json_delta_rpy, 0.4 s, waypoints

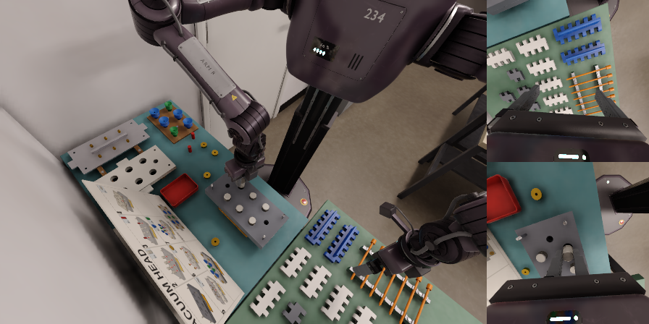R 365 -82 109, 0 0 -100, -91 42 0, 20. L 401 331 182, 0 0 -100, -82 57 0, 110. Base. Camera 690 57 740, -51 -23 -83, -53 84 9

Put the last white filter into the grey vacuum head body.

{"right": {"position": {"x": 0.0, "y": 0.0, "z": -10.0}, "rotation": {"roll": 0.1, "pitch": 0.1, "yaw": -0.4}, "grip": 0.00}, "left": {"position": {"x": 0.4, "y": -0.3, "z": -0.5}, "rotation": {"roll": 0.0, "pitch": 0.0, "yaw": -0.5}}, "base": {"forward": -0.3, "left": 0.3, "turn_left": 0.0}}
